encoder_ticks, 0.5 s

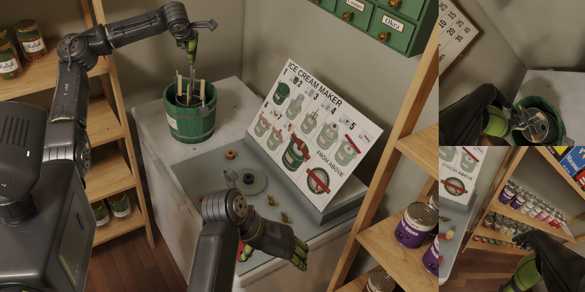R joints 100 25 -76 98 -113 95 -111, 523 -52 1112, 0 0 -100, 100 0 0, 96, tips 15 -12 123, 21 106 124, 4 106 125, -13 107 122, -28 104 102. L joints 5 115 5 81 79 -90 67, 367 655 1182, 0 1 -100, -22 -97 -1, 0, tips 17 -37 124, 17 -54 126, 7 -45 63, -10 -43 56, -22 -42 51. Torso joints 406. Base. Camera 384 -481 1852, 5 72 -69, 100 -7 0
3191,2334,1178,3164,758,3126,786,96,15,-12,123,21,106,124,4,106,125,-13,107,122,-28,104,102,2105,3359,2109,2972,2943,1026,2809,0,17,-37,124,17,-54,126,7,-45,63,-10,-43,56,-22,-42,51,406,0,0,2048

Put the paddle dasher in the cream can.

3192,2334,1178,3164,758,3126,786,96,15,-12,123,21,106,124,4,106,125,-13,107,122,-28,104,102,2149,3316,2064,2996,2904,1036,2816,0,19,-53,118,19,-38,119,7,-45,63,-10,-43,56,-22,-42,51,406,0,0,2048
